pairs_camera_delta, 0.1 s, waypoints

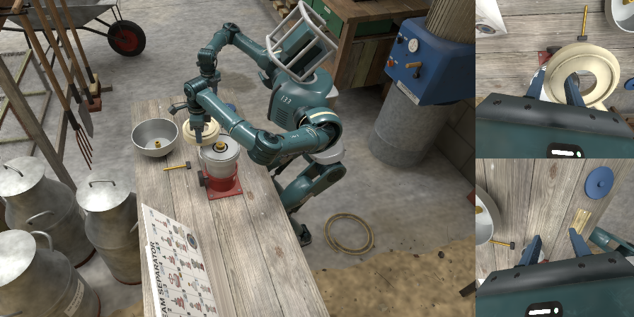R -131 -287 1524, 0 68 73, 71 -51 48, 54. L -141 -85 1207, -2 68 73, 1 -73 68, 39. Base. Camera 1854, 1 -68 -74

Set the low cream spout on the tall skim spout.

R: position x=+0 y=+0 z=+0 | L: position x=+4 y=+1 z=-2 rotation rx=+0.3 ry=+0.0 rz=-0.1 grip=-11 | base forward=+0 left=-1 turn_left=+0.0
